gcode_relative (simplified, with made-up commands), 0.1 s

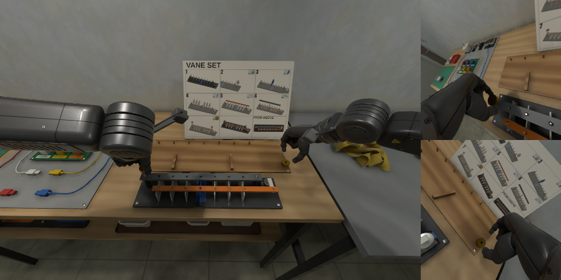R 530 -261 880, -1 0 -100, 94 33 -1, 22, tips 15 21 124, 15 73 125, 6 43 74, -10 40 66, -21 39 59. L 445 181 919, 1 0 -100, -73 -68 0, 12, tips 15 -27 124, 15 -64 125, 7 -44 63, -10 -43 56, -22 -42 51. Base. Head 0 32. Camera 169 0 1266, 74 0 -67, 0 -100 0

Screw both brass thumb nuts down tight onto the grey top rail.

T1 G91 G1 X0.0 Y-0.2 Z-0.4 A0.0 B0.0 C0.0 S21.5
T2 G91 G1 X-0.4 Y0.9 Z-0.6 A0.0 B0.0 C0.0 S0.0
